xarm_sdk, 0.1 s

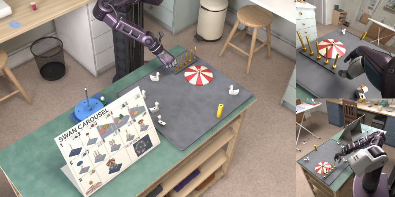R 328 -396 880, 14 35 -93, 93 -36 0, 16, tips 13 20 104, 13 59 105, 5 37 62, -8 34 56, -18 33 50. Base. Camera 770 -1786 2197, -26 62 -74, 92 39 0
arm.set_servo_cartesian([327.5, -395.6, 880.4, -180.0, -22.2, 68.6])
arm.set_gripper_position(167)
arm.move_thumb(12.8, 19.6, 104.1)
arm.move_index(12.9, 59.3, 104.9)
arm.move_middle(5.5, 36.7, 62.5)
arm.move_ring(-8.0, 34.1, 55.7)
arm.move_little(-17.9, 33.1, 50.0)
base.move(0.0, 0.0, 0.0)

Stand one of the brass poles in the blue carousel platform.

arm.set_servo_cartesian([341.6, -385.7, 869.1, -180.2, -22.3, 69.0])
arm.set_gripper_position(170)
arm.move_thumb(12.9, 19.3, 104.2)
arm.move_index(12.9, 59.5, 104.9)
arm.move_middle(5.5, 36.6, 62.5)
arm.move_little(-17.7, 33.1, 50.1)
base.move(-0.1, 0.0, 0.0)
